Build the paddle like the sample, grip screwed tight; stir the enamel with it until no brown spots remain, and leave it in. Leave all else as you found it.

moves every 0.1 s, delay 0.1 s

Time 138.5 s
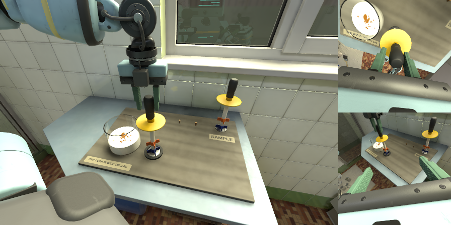C535 R556537274446539575580495560110e607584203 L486558335500600500599500514039e412494314

L500500500499449500500
L501499500499449500500e506486489
L500500500500449500500e505489491
L500500500500449500500e503493494
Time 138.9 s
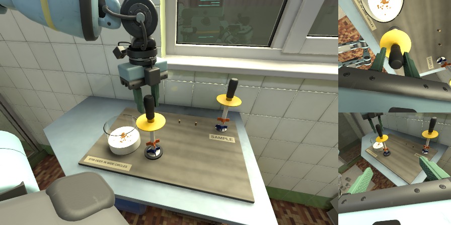C535 R556537274446539575580495560110e607584203 L486558335500600500569500572039e414489310

L500500500500458500500
L500500500500479500500
hold
L500500500500500500500
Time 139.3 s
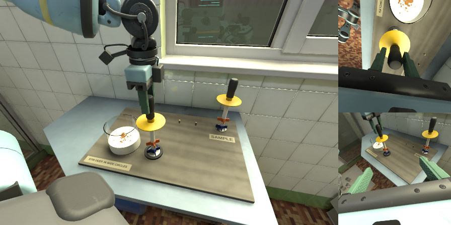C535 R556537274446539575580495560110e607584203 L486558335500600500518500598039e416485307

hold
L500500500500500500486
hold
hold
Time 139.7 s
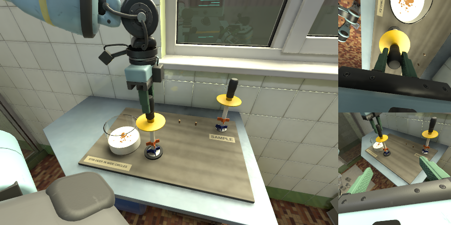C535 R556537274446539575580495560110e607584203 L486558335500600500518500598029e416485307

hold
L500501500500504500494
L500504500500511500500
L500505500500522500500
L500506500500537500500
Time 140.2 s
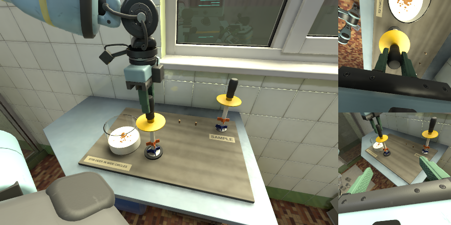C535 R556537274446539575580495560110e607584203 L486558335500600500526500597028e415486308

L499506500500548500500e491520516
L499506500500552500500e491522517
L499506500500552500500
L500506500500552500500
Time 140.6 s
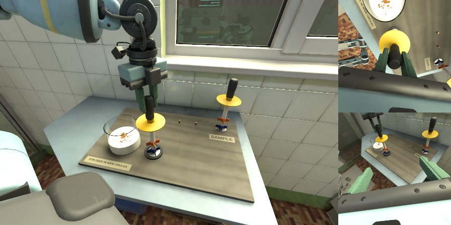C535 R556537274446539575580495560110e607584203 L486558335500600501579499562028e412493313

L500506500500552500500
L499506500500552500500
L499506500500552500500
L499506500500552500500e497516510
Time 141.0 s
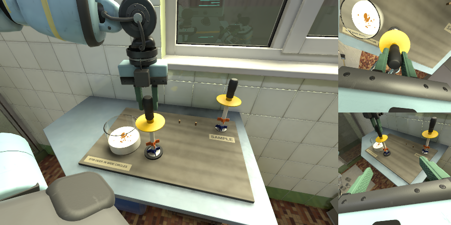C535 R556537274446539575580495560110e607584203 L486558336500600501599500489028e411498317

L499506500500552501500e498516510
L499506500500552501500
L499506500500552500500
L499506500500552500500
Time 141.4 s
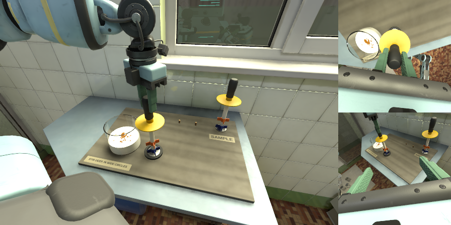C535 R556537274446539575580495560110e607584203 L486558335500600501563500423028e410504321

L499506500500552501500
L499506500500552501500
L499506500500553501500
L499506501500553501500e499512507
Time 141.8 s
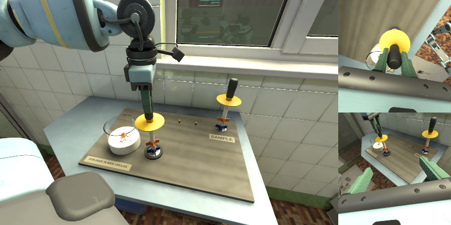C535 R556537274446539575580495560110e607584203 L486558335501600501491501400028e410507323

L499506501500552501500e500513507
L499506501500552501500
L499506500500552501500
L498506500500552501500
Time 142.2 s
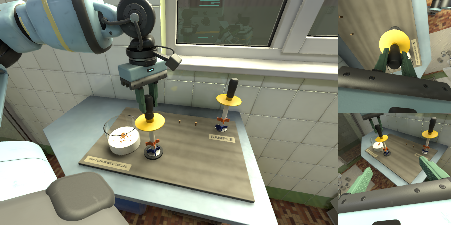C535 R556537274446539575580495560110e607583203 L486558335500600501418501443028e410511325

L498506501500552500500
L499506501500552501500
L499506501500552501500
L499506501500552501500e500510505
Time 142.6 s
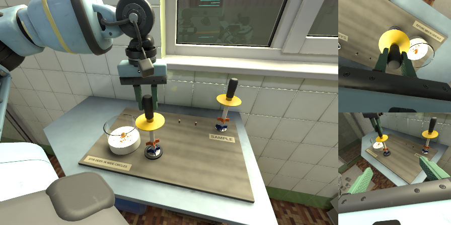C535 R556537274446539575580495560110e607583203 L486558335501600501400501508028e410513326

L499506500500552501500
L499506500500552501500
L499506501500542500500
L499506501500522500500
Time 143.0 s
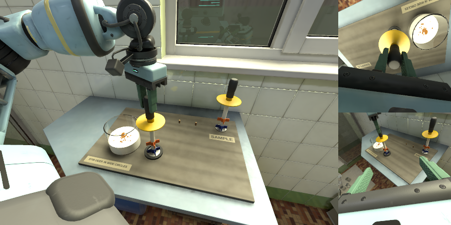C535 R556537274446539575580495560110e607584203 L486558335500600501434500575028e410515327

hold
hold
L500500501
hold
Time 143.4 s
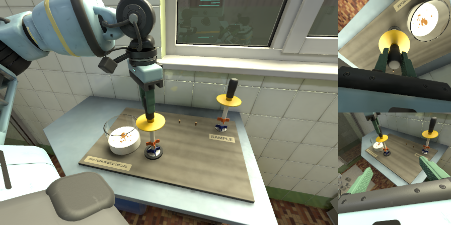C535 R556537274446539575580495560110e607584203 L486558335501600500450500586028e410516327

hold
hold
L500501500500500500510
hold
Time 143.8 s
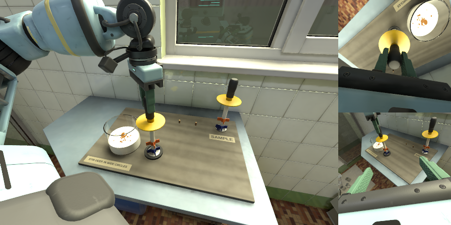C535 R556537274446539575580495560110e607584203 L486558335500600500450500586028e410515327

L500500500
L500499500500495500500
L499498500500487500500
L499499500499473500500
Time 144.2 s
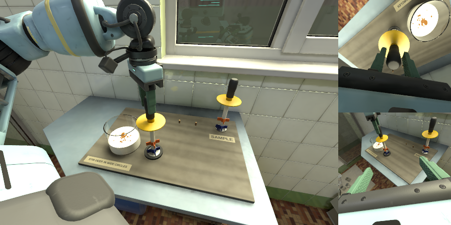C535 R556537274446539575580495560110e607584203 L486558335500600500447500585038e410515327

L500500500499459500500
L501500500500451500500
L500500500500449500500e500496498
L500500500499448500500
